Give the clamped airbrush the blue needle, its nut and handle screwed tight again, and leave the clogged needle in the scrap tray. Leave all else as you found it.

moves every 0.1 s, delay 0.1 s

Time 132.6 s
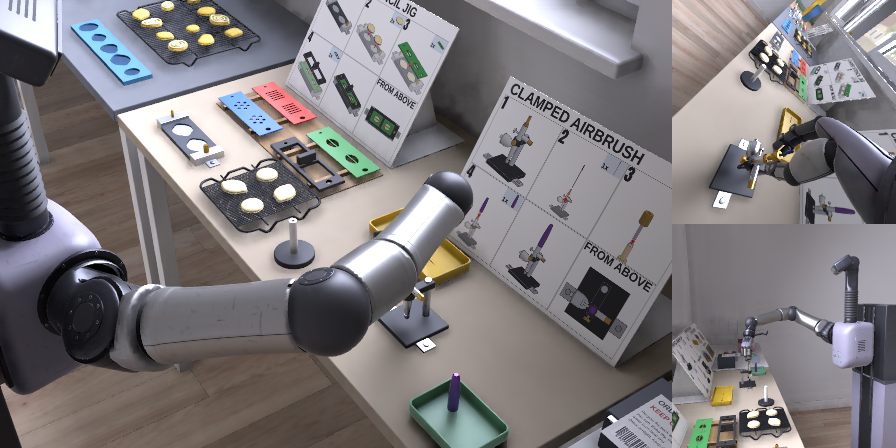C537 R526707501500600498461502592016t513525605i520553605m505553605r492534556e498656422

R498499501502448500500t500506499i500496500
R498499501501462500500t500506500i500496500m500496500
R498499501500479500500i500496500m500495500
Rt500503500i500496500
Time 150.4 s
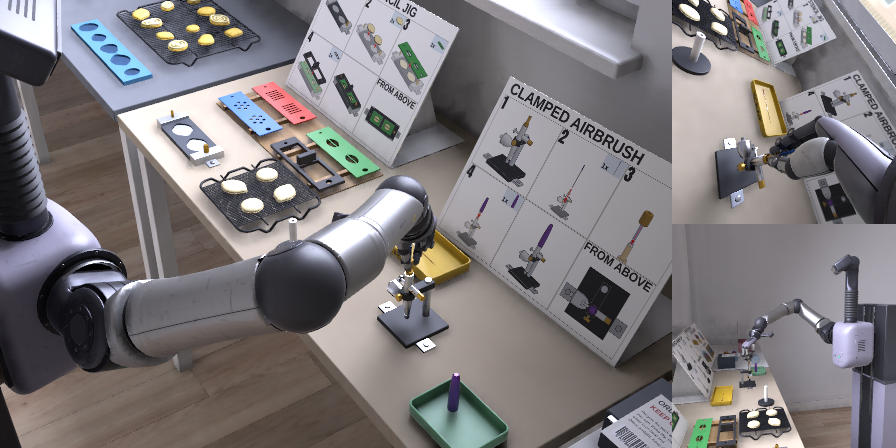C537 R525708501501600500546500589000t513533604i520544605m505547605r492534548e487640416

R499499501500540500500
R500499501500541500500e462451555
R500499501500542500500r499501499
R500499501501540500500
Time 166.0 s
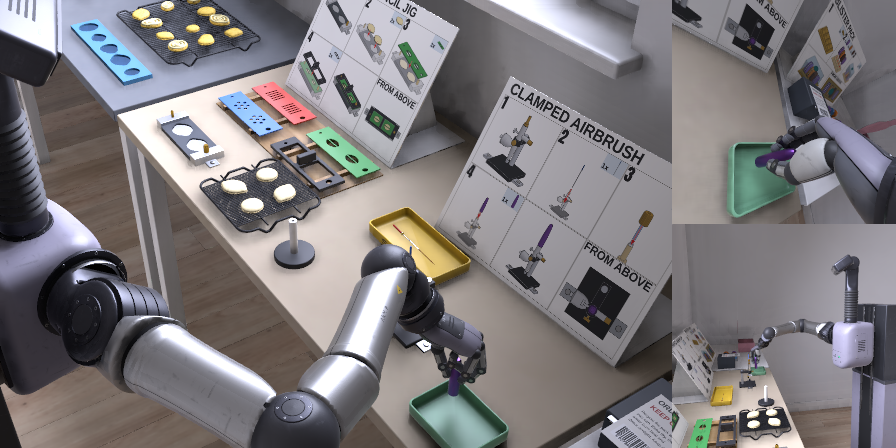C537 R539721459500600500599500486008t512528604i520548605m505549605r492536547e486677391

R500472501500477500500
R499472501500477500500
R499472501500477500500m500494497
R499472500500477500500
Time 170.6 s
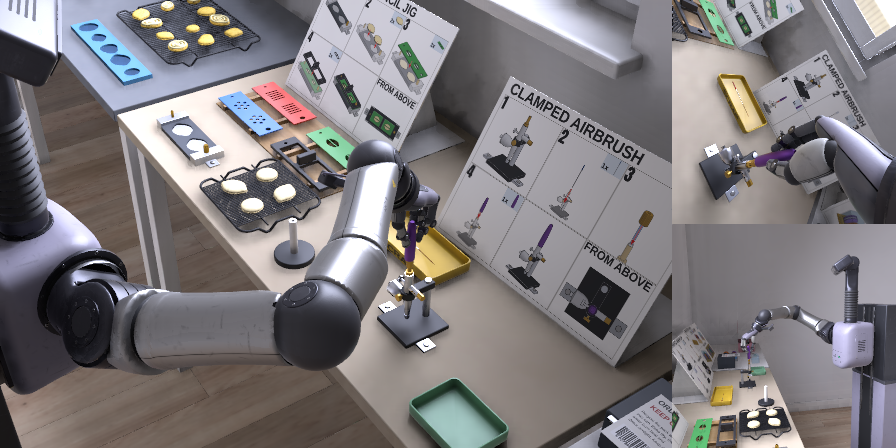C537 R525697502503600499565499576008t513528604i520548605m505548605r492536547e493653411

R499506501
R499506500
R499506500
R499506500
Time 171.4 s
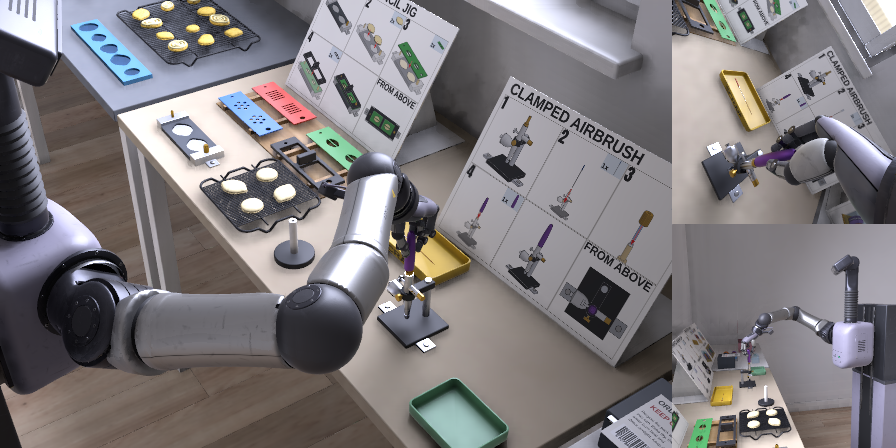C537 R525702502503600499565499576008t513528604i520548605m505548605r492536547e493654411

R499504500
hold
hold
R499500501500514500500e501497505
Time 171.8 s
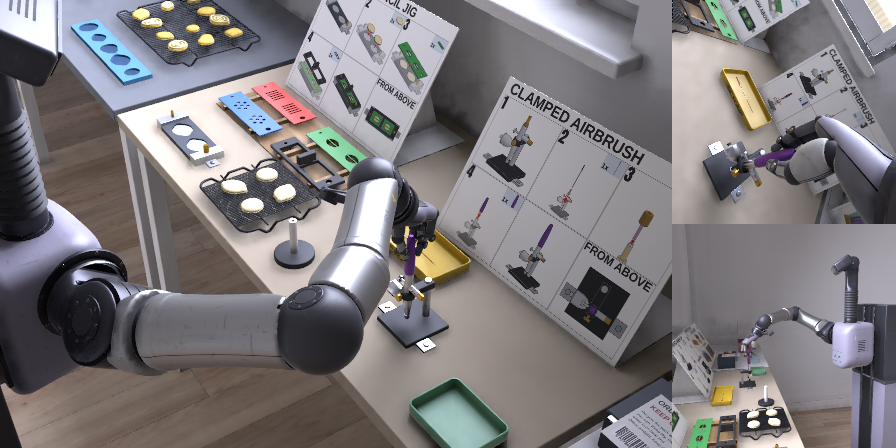C537 R526703502504600499565498576008t513528604i520548605m505548605r492536547e494655411

R499500500500529500500
R499500501500545500500
R499500501500555500500
R500499500501560500500e500474547
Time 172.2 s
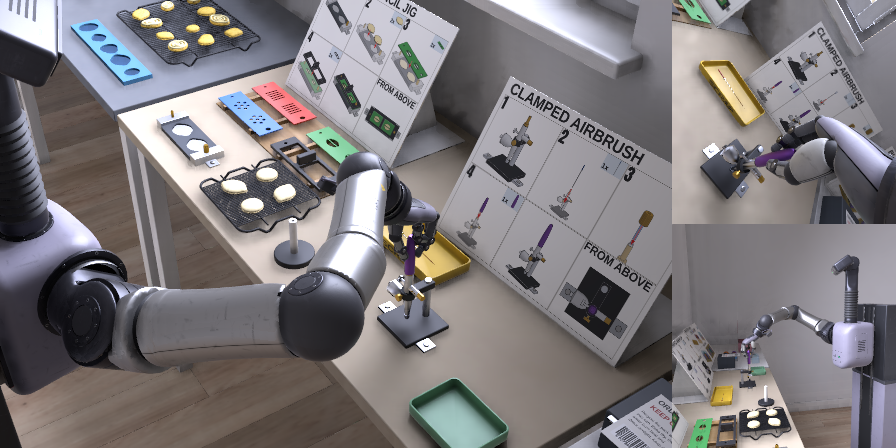C537 R526703502502600498587499549008t512528604i520548605m505548605r492536547e494649418

R500499500501562500500
R499499500501562500500
R499499500500562499500e498489555
R499499500500562499500
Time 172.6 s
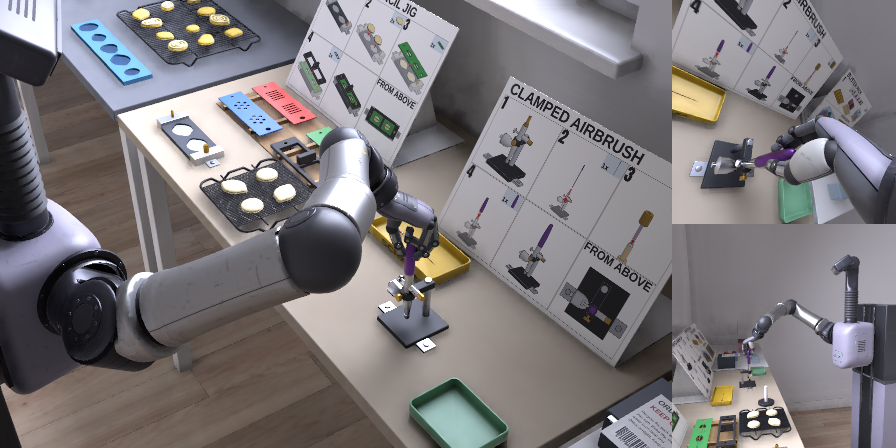C537 R526703502500600498598500478008t513528604i520548605m505548605r492536547e493642436

R499500500500562499500
R498500500500562499500t501511497i499496499m500493496e486493553
R498500500500562499500e478489555
R498499500500562499500e475491555
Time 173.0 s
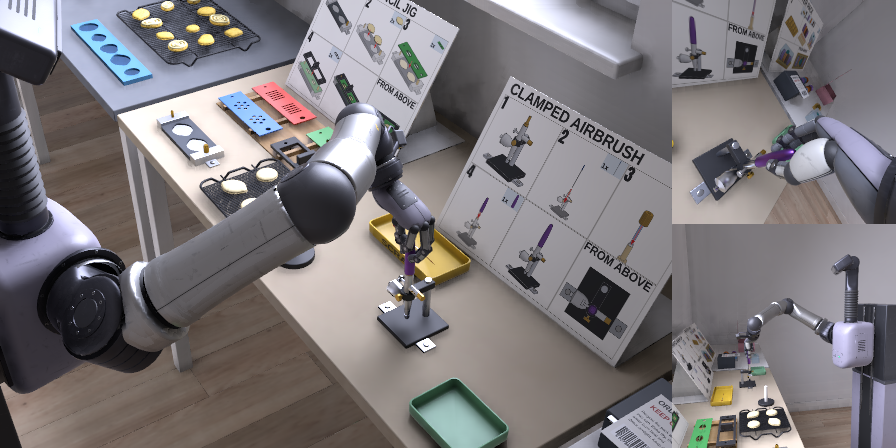C537 R526703501499600498557499418008t513527604i520548605m506548604r492536547e490640454

R499499501501561498500t500509497i499497499m499495497e477499551
R499498501501555498500t500503499i500499499m499498499e483506543
R499498501501544498500t500499500i500501500m500501500e487508533
R499498502501513499500t500498500i500502500m500502500e483497522
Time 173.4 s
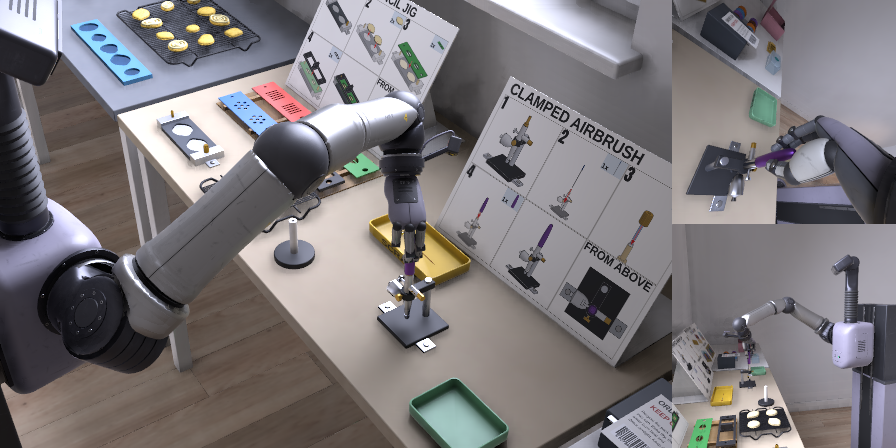C537 R526703501499600499490499400009t513527604i520548605m505548604r492536547e483641470

R499498501501481499500t500497500i500503500m501503500
R498498501500454500500m500502500
R498499500500439500500t500499500i500502500
R499499500500433500500i500501500e482464470
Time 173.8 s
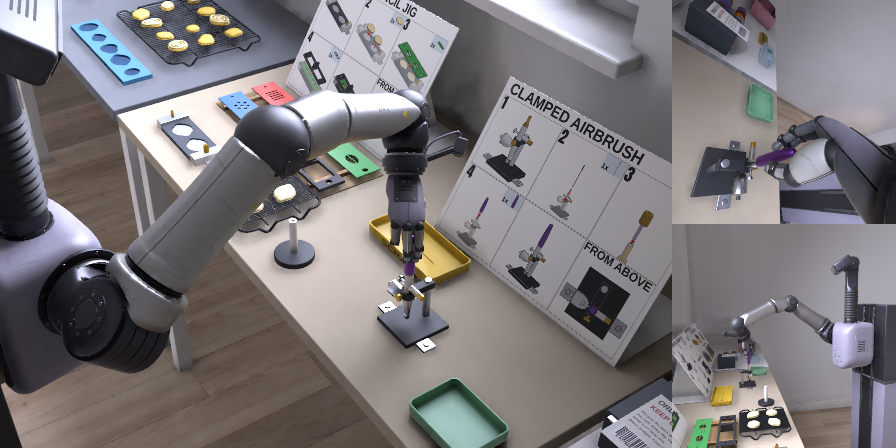C537 R526703502500600500512500401015t513524604i520551605m506552605r492536547e476633470

R498499500500430500500
R498499500500430500500i500502500m500502500r500499503e495474450
R497499500500430500500r500498505e502481443
R498499501500431500500r500498507
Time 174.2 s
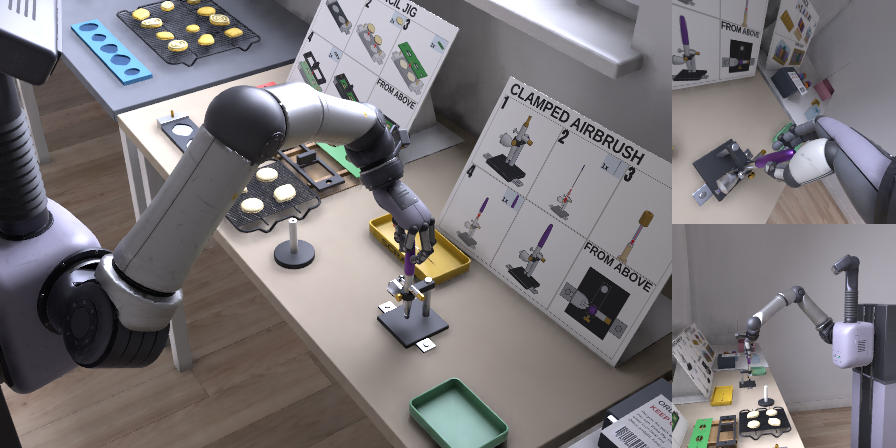C537 R526703502500600500581500442016t513524604i520553605m505553605r492535548e473623454

R498499501500431500500e510498435
R498499501500431500500r500500503
R498499500501431500500r500500502
R498499500501434499500e528535432
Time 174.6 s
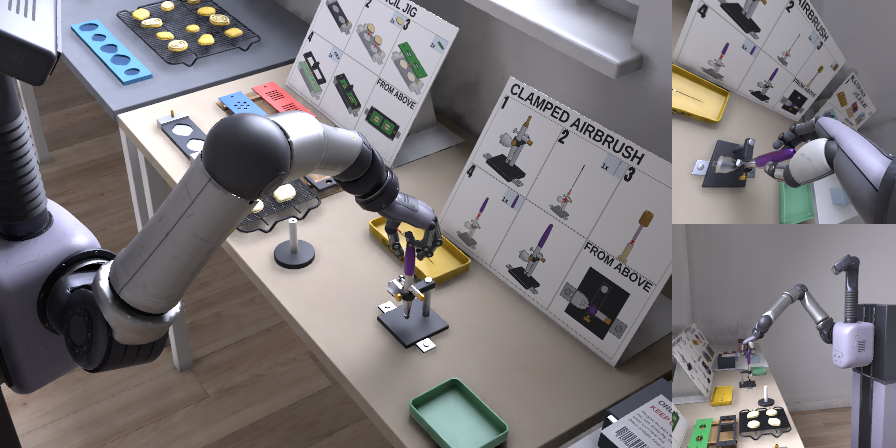C537 R526703502499600499598501521017t513524604i520554605m505554605r492534554e478624432

R499499501501438499500e535555434
R500500500501441499500
R501500499500443499500
R501499499500443499500
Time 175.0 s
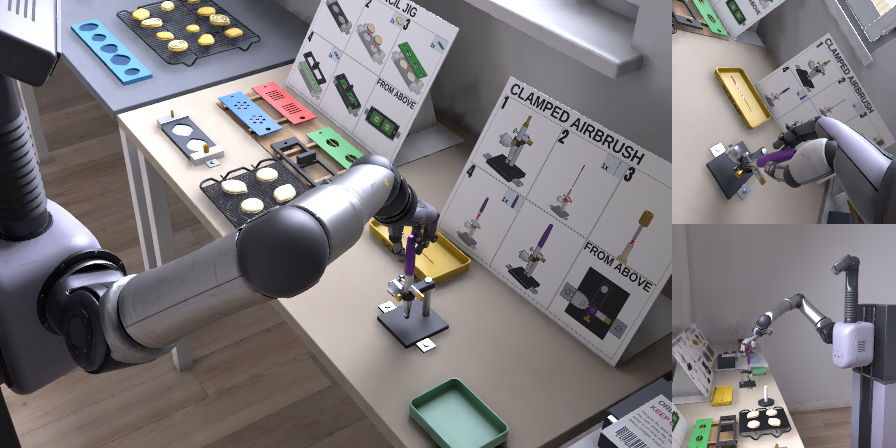C537 R525703502499600500558501581017t513524604i520554605m505554605r492534555e489643413

R500499500500441500500
R500499500501438500500
R500499500501435500500
R499499501501432500500
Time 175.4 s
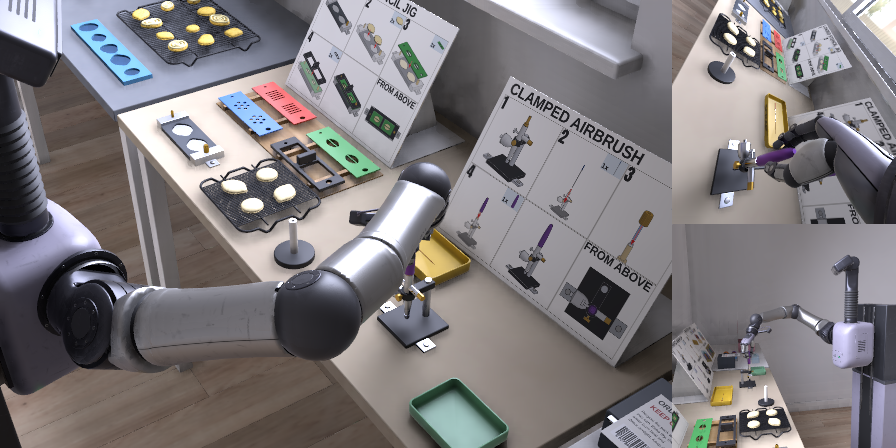C537 R526703501500600498492502600017t513524604i520554605m505554605r492534555e495654416

R498499502501430500500
R498499502501431501500t500503500i500497500m500498500
R498499502501443501500t500505500i500496500m500496500
R498499501501459501500i500496500
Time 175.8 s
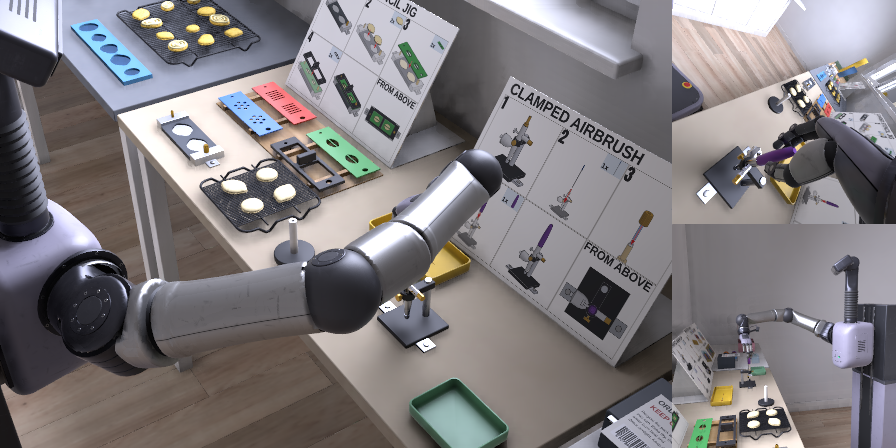C537 R526703501500600499423501564015t513525604i520553605m505553605r492534555e500657434

R498499500501476500500t500504500i500495500m500496500
Rt500499500i500495500m500496500
Rt500501500i500499500m499500500
Rt500506498i499499499m500499499r500500499
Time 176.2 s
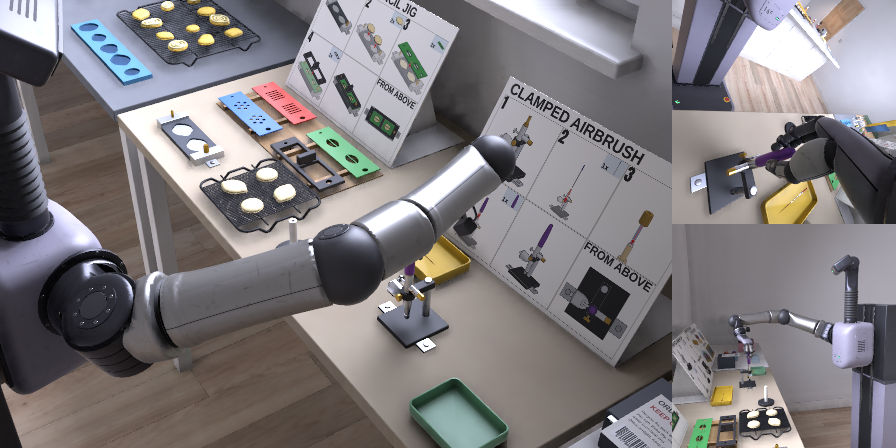C537 R526703502500600501408499539010t513526605i520549606m505549605r492534555e500658440

Rt501512496i499497498m500497498r500500498
Rt501514496i499495498m500495498r500500497
R499499500499507500500t501512496e501503493
R499499500499522500500r500500498
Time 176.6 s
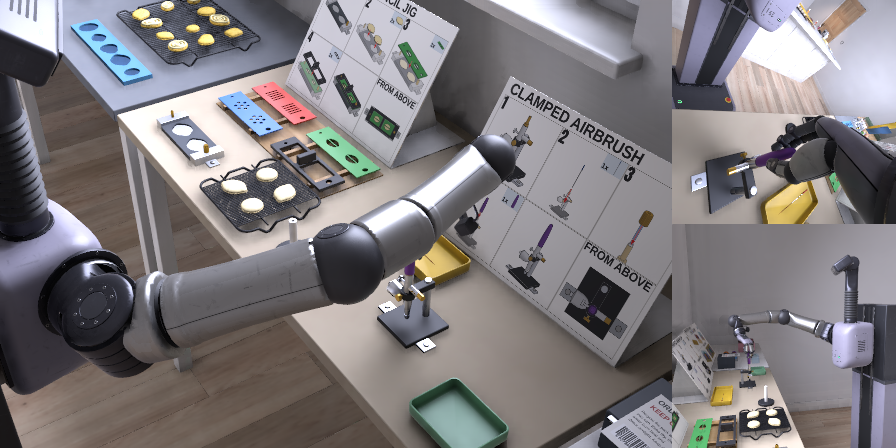C537 R526703502500600500408500539008t513529604i520549605m505550605r492534553e500658440

R499499500500539500500r500500498
R499499500500553499500r500500498
R498499500500562499500
R498499500501566500500t500510497i499494498m500494497r500500498
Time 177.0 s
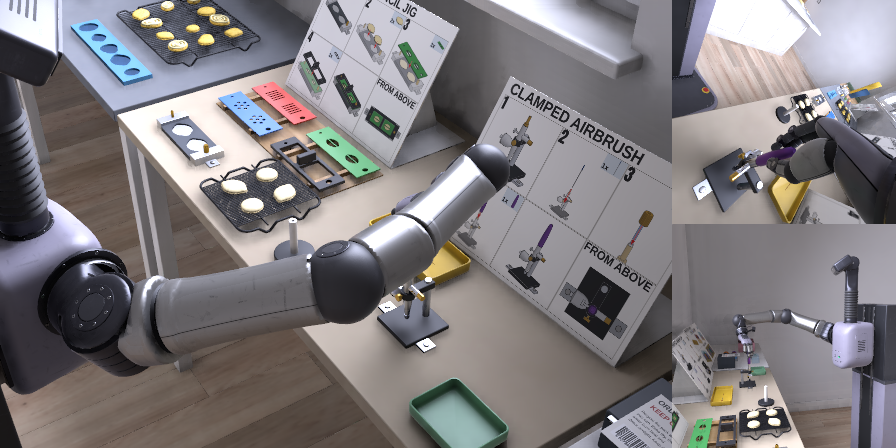C537 R526703501501600499436501577008t513530604i520550605m505550605r492534551e498656425

R498499500502567500500e483492453
R498499501502565500500
R498499502502563500500t501510497i498494498r500501498e478467484
R498500502501561500500e469438510
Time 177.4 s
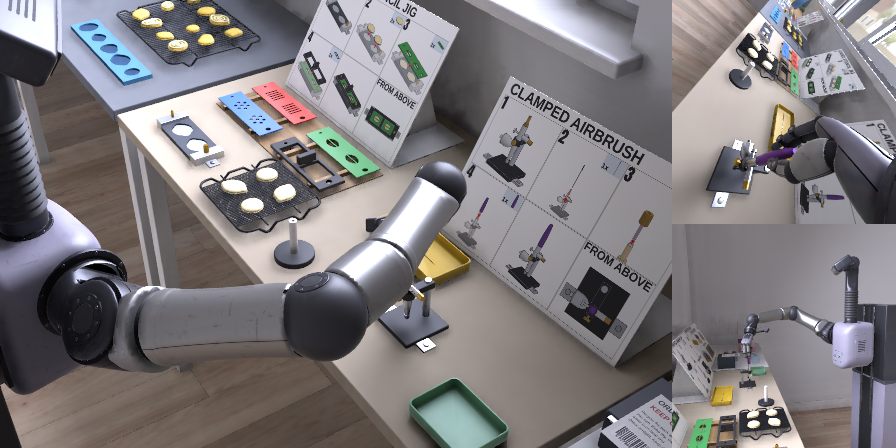C537 R526703501500600499509501600008t512529604i521549605m506550605r492534549e492650412

R498499501501560500500
R499499500501559500500
R499499499501559499500t503512496i499497499r500501499
R500499499500561499500
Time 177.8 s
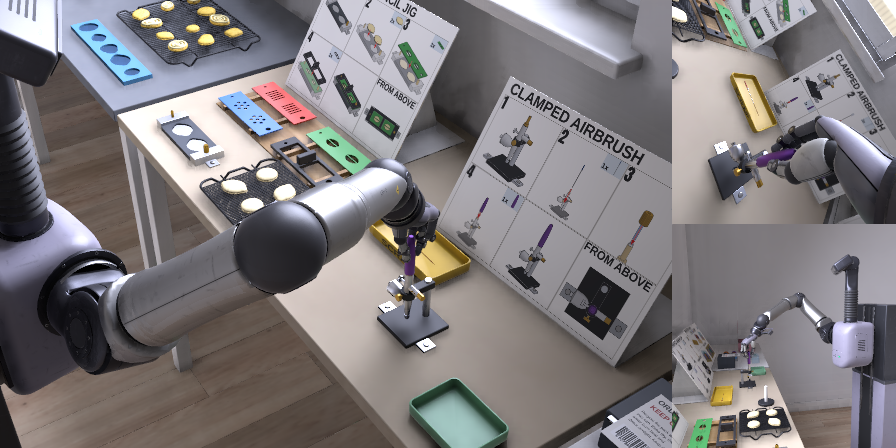C537 R525703502499600500571501570008t511528604i520548605m506550605r492535548e478625427

R500499500500565499500
R500499500500567499500e465487574
R500499500500568499500i499494498r500501500
R500499500500568499500e489512558
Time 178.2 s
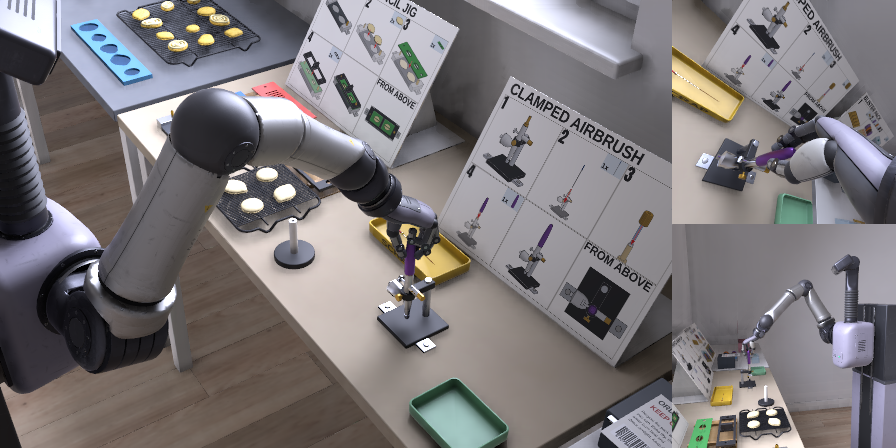C537 R525703502499600500600501501008t513529604i519549605m506549605r492536547e464617453

R499499501499568499500
R499499501499568500500e507526547
R499499501500568500500
R499500501500568500500
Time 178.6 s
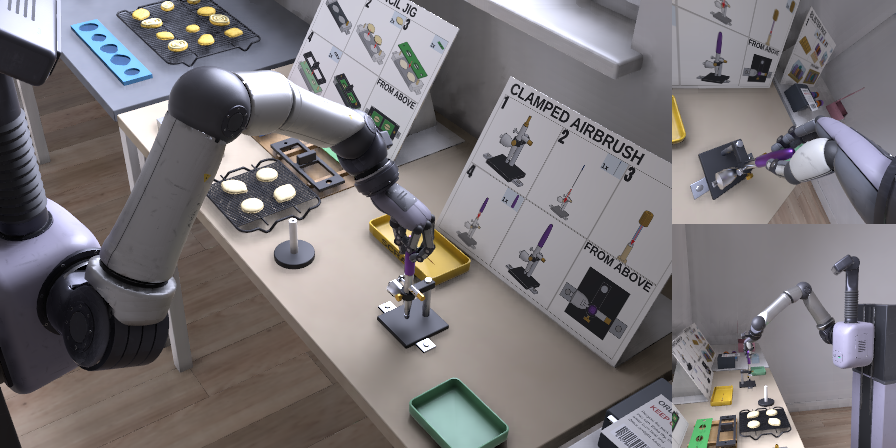C537 R526703502500600500569500428008t513528604i519548605m506549604r492536547e465625470

R499500501500567500500i500496498m499496498e526538528
R499500501500563500500t501506498i500498499m500498499
R499500500500556501500t500499500i499500500m500499500
R499499500500531501500t500497500i499501500m501501500
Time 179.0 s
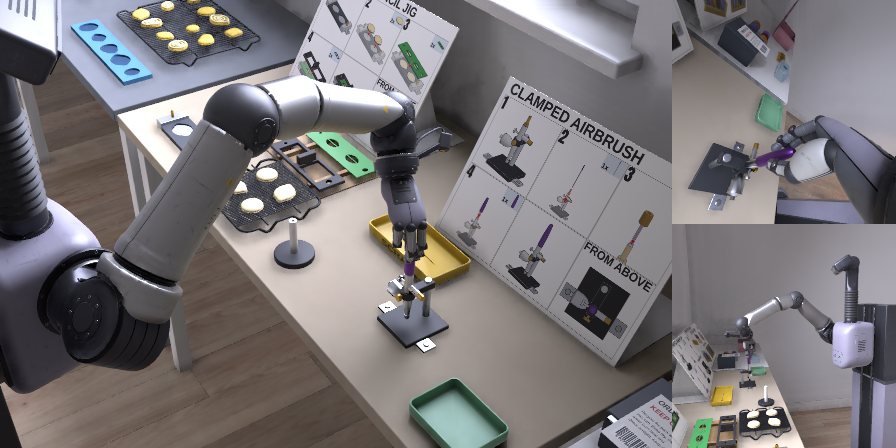C537 R526703502501600500499500400008t512528604i520549605m505550605r492536547e473637478

R499499500500496500500t500497500i500503500m500502500
R498499500500464500500t501497500i500503500m500503500e484479492
R498499500500444500500t500498500i500502500
R499498500500435500500t500499500
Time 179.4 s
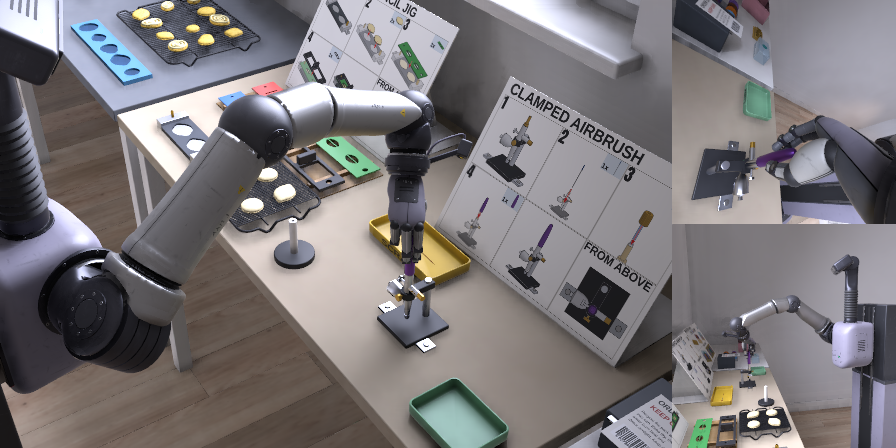C537 R526704502500600500505500400015t513525604i520552605m505552605r492536547e470633476

R499498500500431500500i500501500r500499503e476462470
R498498500500430500500m500501500r500499504
R497499500500430500500i500502500r500499504e488469455
R497499500500430500500r500499505
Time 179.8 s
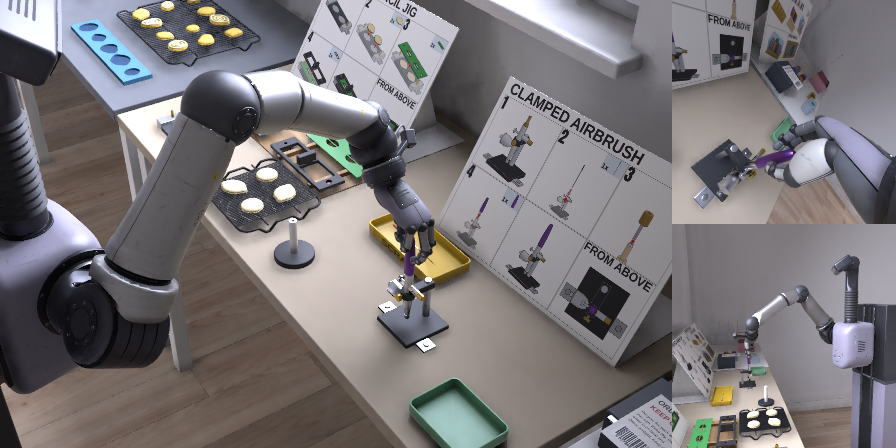C537 R526703502500600500576500435016t512524604i519553605m506553605r492535550e463621465

R497500501500431500500r500499504e504483445
R498500501500431500500r500499503
R498500501501431500500r500499502
R498499500501433500500e539520421
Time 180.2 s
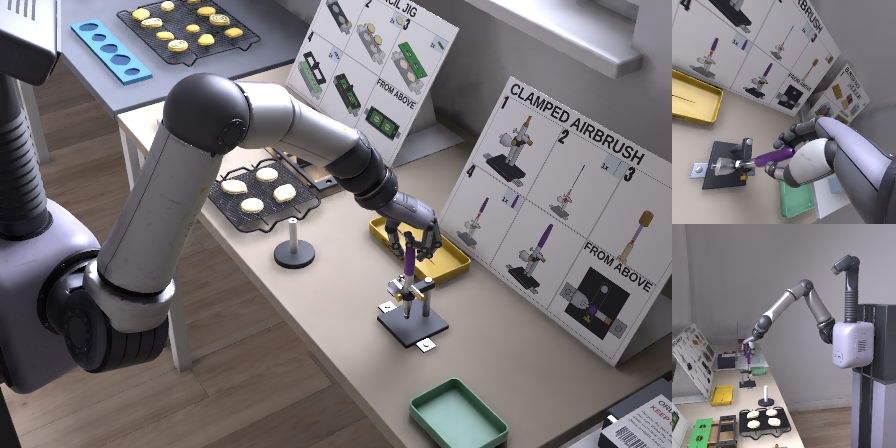C537 R526703502499600499599501513017t512524604i519554605m506554605r492534554e467617445

R499499500501436500500
R500500500501440499500
R501500501500441499500e552575434
R501499500500442499500
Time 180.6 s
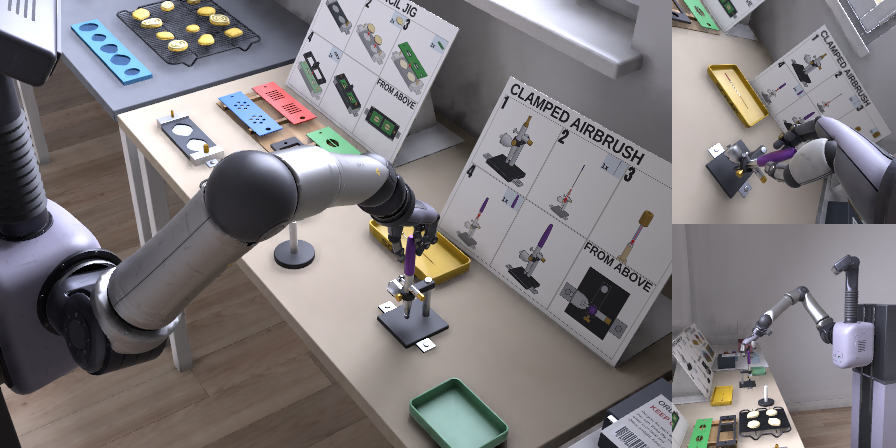C537 R525703502500600500564501577017t512524604i519554605m506554605r492534555e484634419

R501499498500441500500
R501499497501439500500
R500499499501435500500
R500499500501432500500
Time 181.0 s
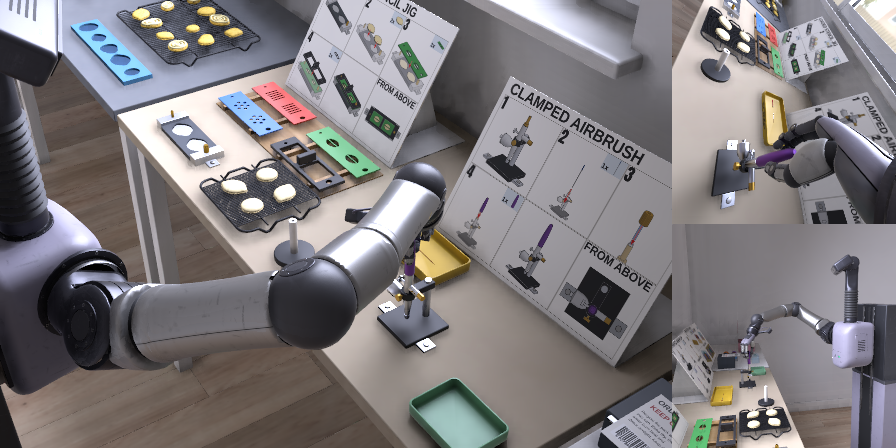C537 R526703501500600498498502600017t512524604i519554605m506554605r492534555e494652415

R499499502501430500500
R499499502501430501500
R498499502501439501500t500504500i500496500m500495500
R498499501501454501500
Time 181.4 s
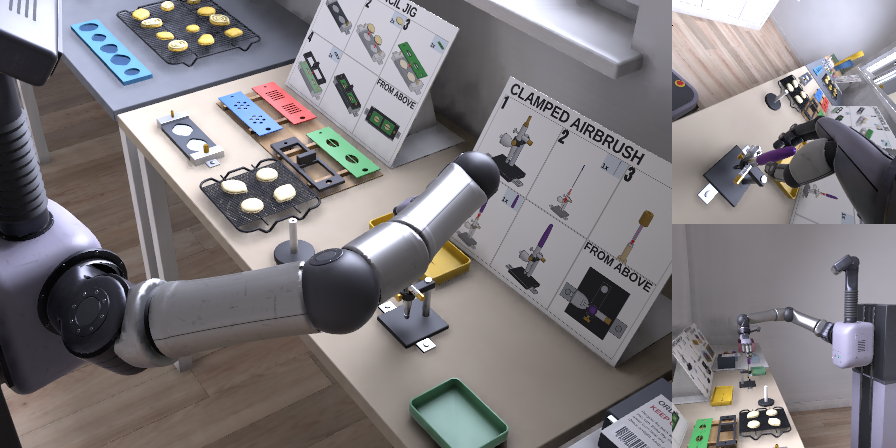C537 R526703501501600499426501568017t512524604i519554605m506554605r492534555e500656433

R498499500501471500500t500504500i500496500m500495500
R498499500500486500500t500504500m500495500
Rt500501500i500499500m500499500
Rt501506498i500498499m500497498r500500499
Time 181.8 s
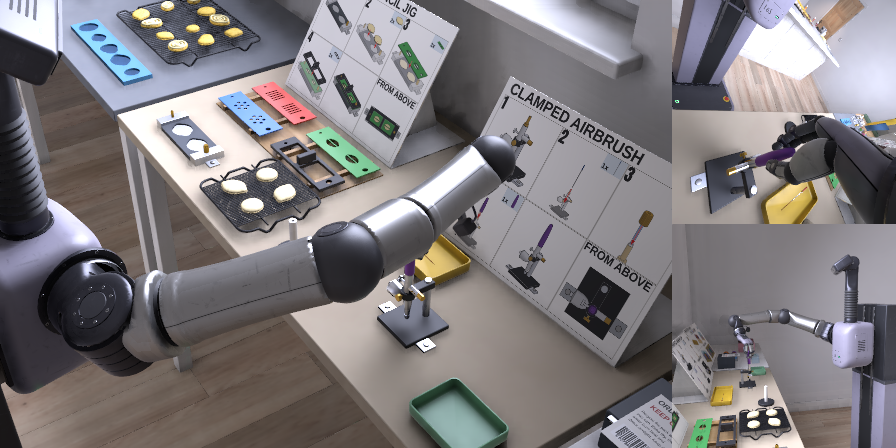C537 R526703502500600500408500539010t513527605i520551605m506549606r492534555e500657440

Rt501511496i499496498m499496497r500500497
Rt501512496i499495498m499495497
Ri499495499m499494498
Rr500500498
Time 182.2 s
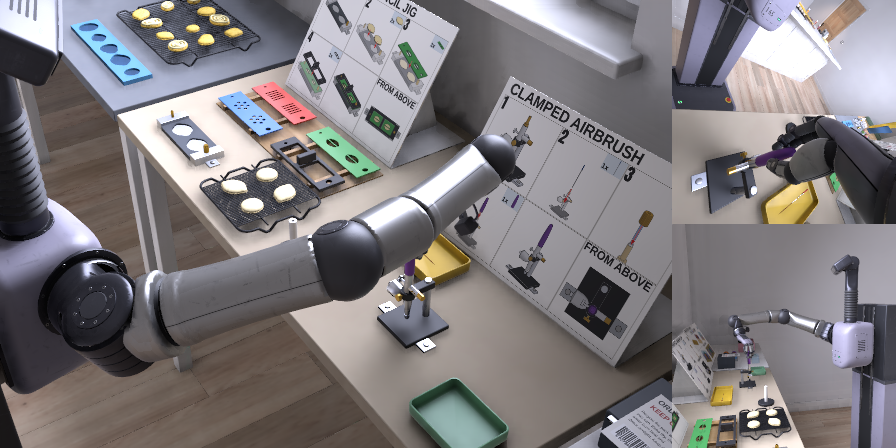C537 R526703502500600500408500539008t513529604i519550605m505548605r492534552e500657441

Rr500500498
R498499499r500500498
hold
Rr500500498
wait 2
R498499500500515500500t500511496r500501499
R498499500500532500500e499499467
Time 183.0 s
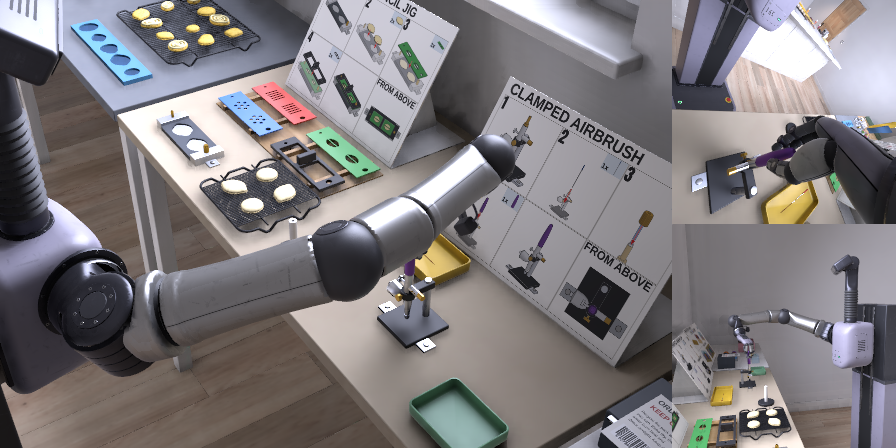C537 R526703502500600500408500540008t513529604i519550605m504548605r492534549e500656439

R499499499500550499500
R499499499500560499500
R498499499501565500500r500501499
R498499500501567500500
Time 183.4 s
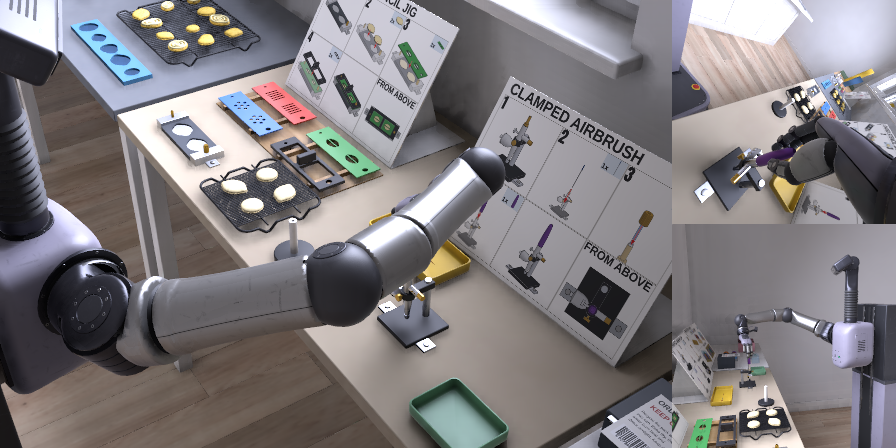C537 R526703501501600499445502584008t512529604i519550605m504549606r492535548e497654422

R498499500502566500500e481484462
R498499501502564500500
R497499502502561500500e471449501
R498499501501560500500
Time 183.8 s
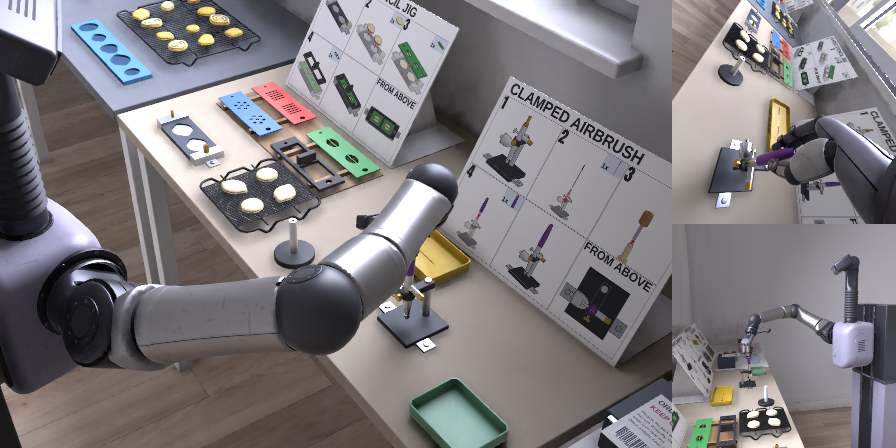C537 R526703501500600499520501598008t512529604i519550605m504549606r492535547e490645413

R498499500500560499500
R499499499500561499500t503511497m501494497r500501499
R499498499500562499500
R499498499500565499500e443466588
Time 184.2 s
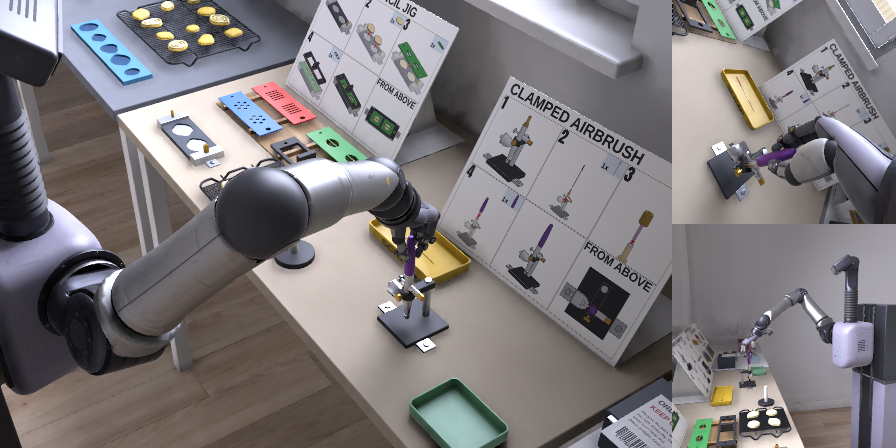C537 R525704502499600499579501561008t511529604i519549605m505550606r492536547e471619436

R499499500500567498500
R500499500500568498500
R499499501500568498500e484512560
R499499501500568499500
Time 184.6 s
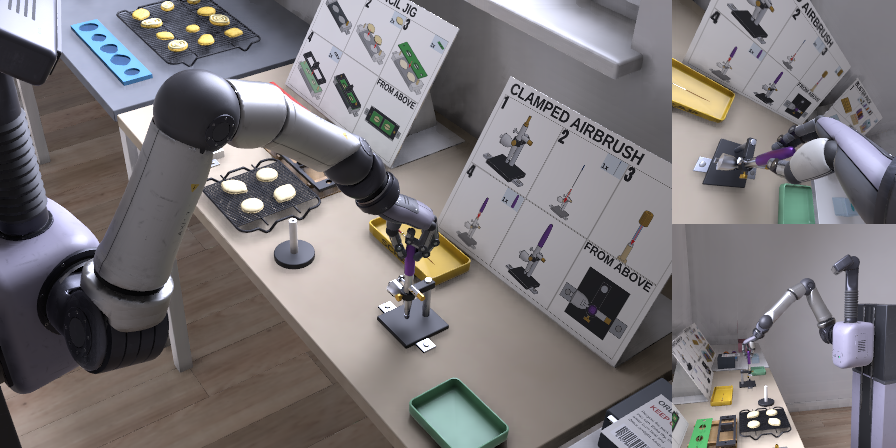C537 R525703501499600500599501487008t513529604i520550605m506549605r492536546e459617461

R499499501500568500500
R499499501500568500500e514531540
R499499501499567500500
R499499500499567500500
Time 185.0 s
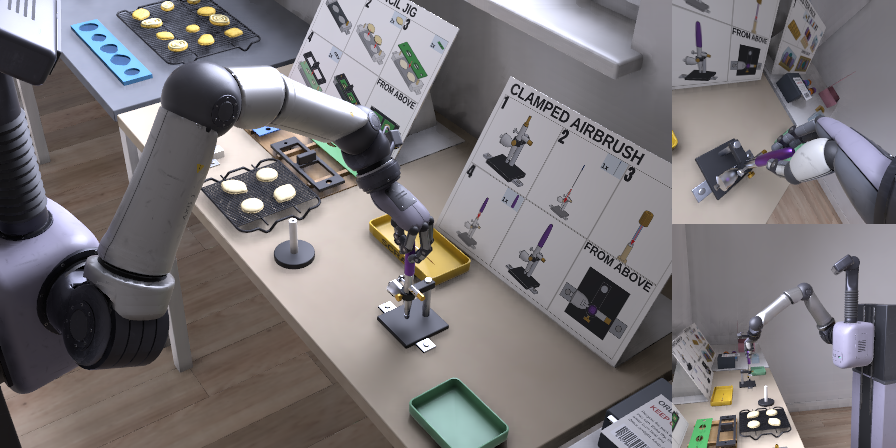C537 R525703502500600501558500419008t512529604i519549605m506549605r492536546e463627475

R499499500500564500500t501507498i500497499m499496498
R499499500500558500500t500501500i500499500m500499500e532535511
R499499500500540500500t500499500i500501500m500501500
R499499499500506500500t500497500i499503500m501503500
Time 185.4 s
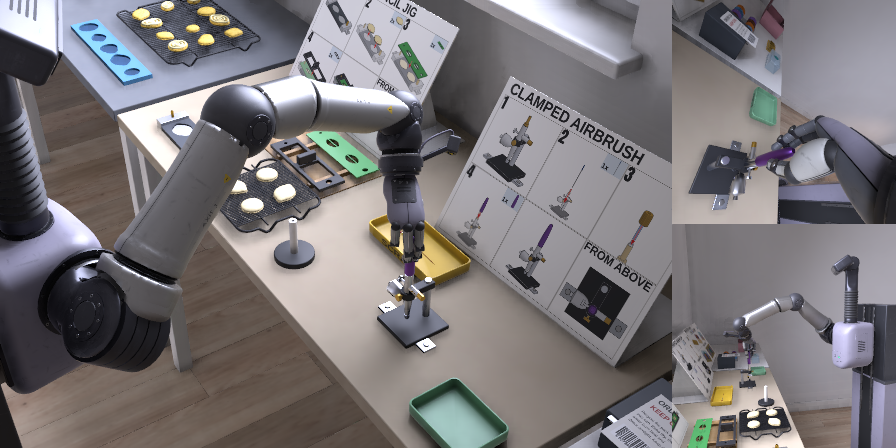C537 R525703502500600500489500401009t512528604i520550606m506549606r492536546e472638480

R499499500500473500500t500497500i500504500m500503500
R499499500500449500500i500503500
R498499500500437500500t500499500e470464484
R499498499499432500500m500502500r500499504
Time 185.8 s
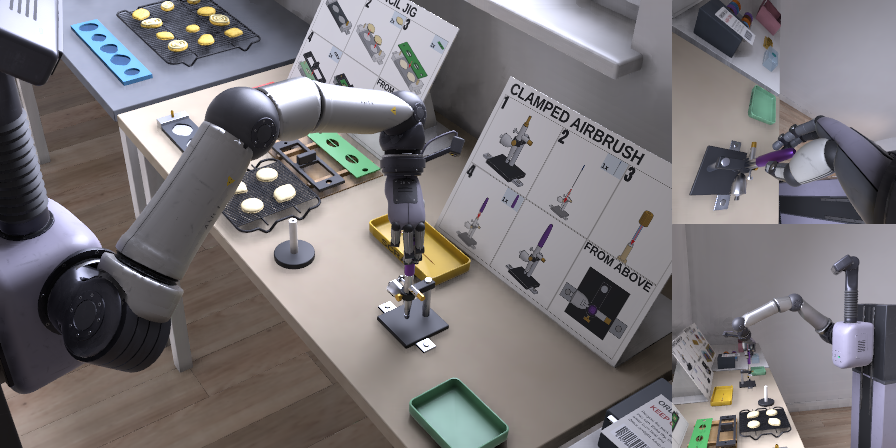C537 R526704502500600500518500402016t512525604i520554605m506552606r492536546e466631478

R498498500500430500500r500497505e476463467
R498498500500430500500r500498506
R498499500500430500500r500499505e491472454
R498499500500431499500
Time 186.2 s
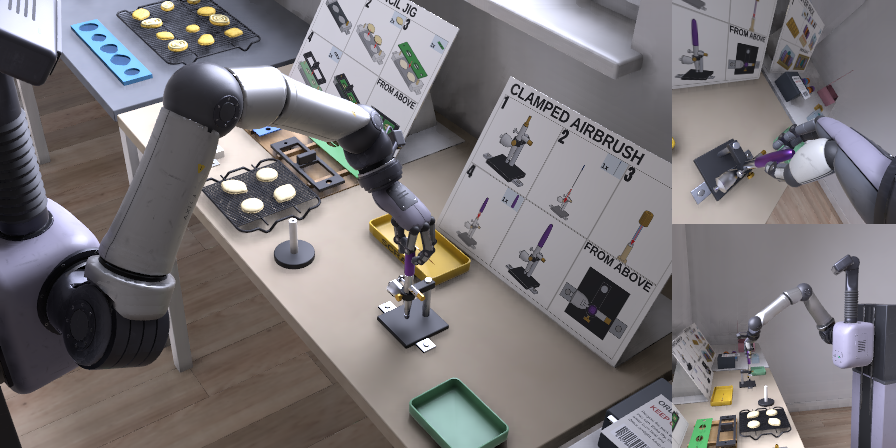C537 R526703501500600500585500447017t512525604i520554605m506554606r492534552e459619466

R497500501501431500500e511485442
R497500501501431500500
R498500501501432500500
R499500500501434500500r500500501
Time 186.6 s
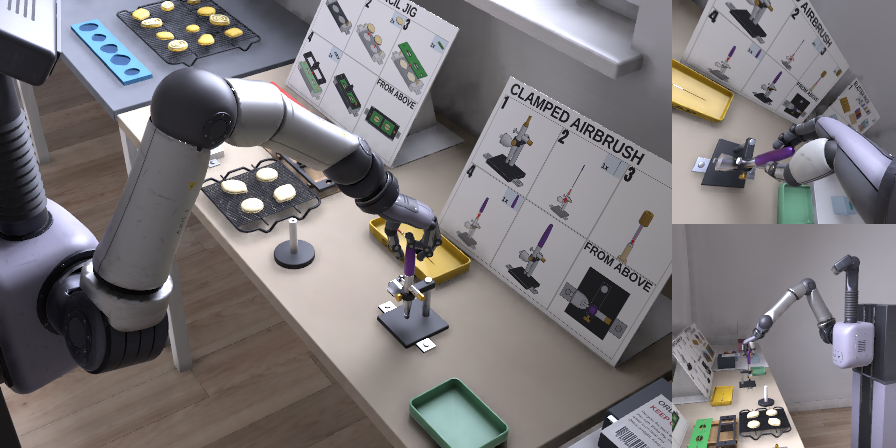C537 R525703501499600500596501527017t512525604i520554605m506554606r492534554e466616444

R500500501500437500500m499500500
R500499501500439499500e564578416
R501499500501439499500
R501499498501438500500
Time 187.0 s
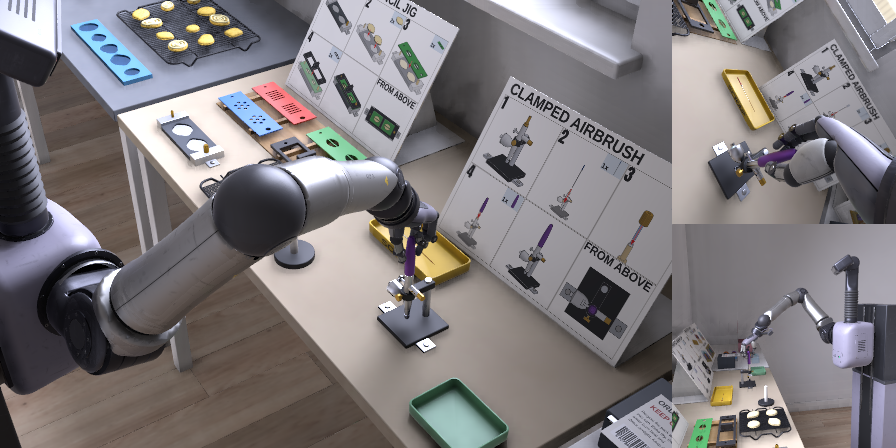C537 R525704502500600499552501585017t512525604i520554605m505554606r492534555e487638416

R502499497501436500500
R501499498501434500500
R500499500501432500500
R499499501501430500500
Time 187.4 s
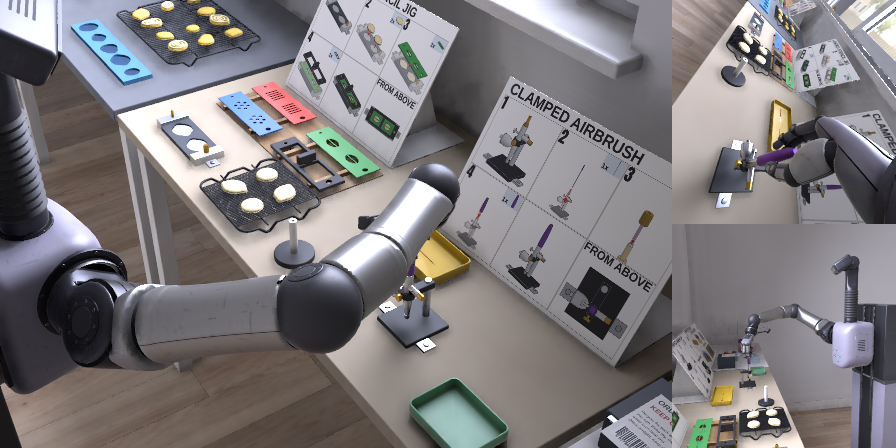C537 R526704501500600498479502598017t512525604i520554605m505554606r492534555e496653418

R498499502501429501500t500501500i500499500m500498500
R498499502501439501500t500505500i500495500m500494500
R498499502501454501500
R498499500501471500500t500505500i500494500m500494500
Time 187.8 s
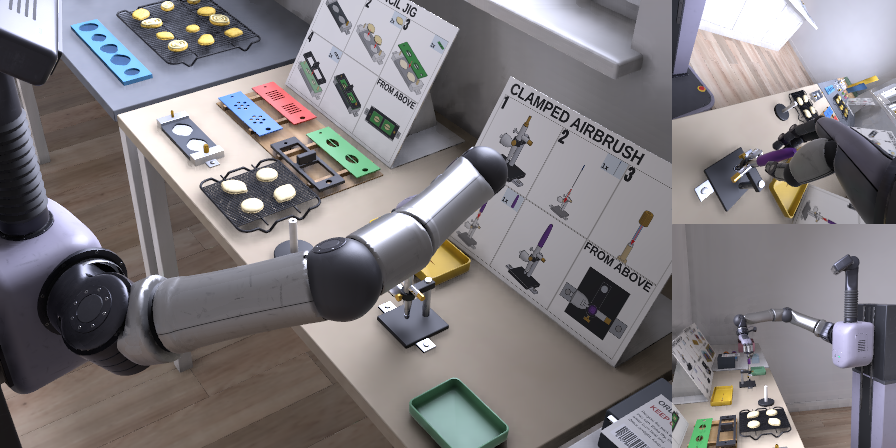C537 R526703502500600500417500555012t512527605i520551606m505551606r492534555e500656437

Rt500501499i500499499m500498499
Rt501506498i500498499m500497498
Rt501511496i499496498m500496497r500500497
R499499500t501509497i499497499
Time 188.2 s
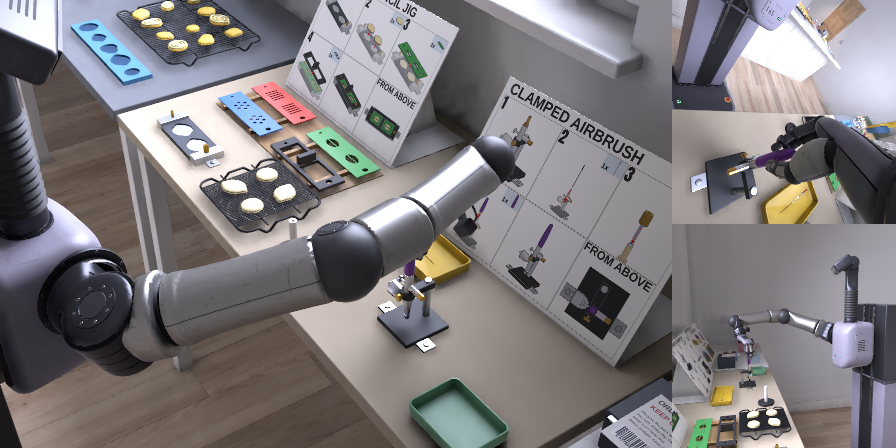C537 R526704502500600501408500539009t513528604i520549605m505549606r492534555e500657440

Ri499497499
R498499500500503500500r500500498
R498499500500517500500r500500498
R499499500500534500500t500508498r500500498e498499465
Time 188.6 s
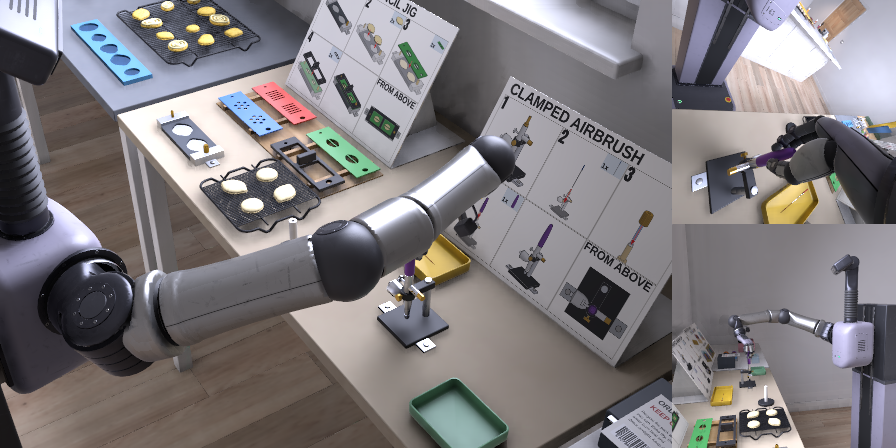C537 R526704502500600500409500541008t513528604i520549605m505549605r492534552e500656438

R499498499500550500500
R499498499500560500500i500496499r500500498
R498499500500565500500t501509497m500495498
R498499500501567500500t501510497i499494498m500493497r500501498
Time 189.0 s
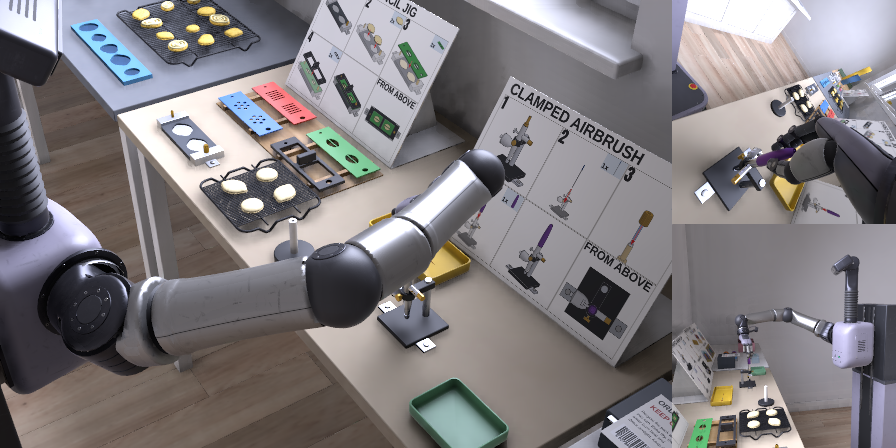C537 R526704501500600499447501585008t512529604i520550605m505550605r492534549e497654421

R498499500501565500500e480482464
R498499501501563500500r500501499
R497499502501561500500r500501499e470447503
R498499501501560499500
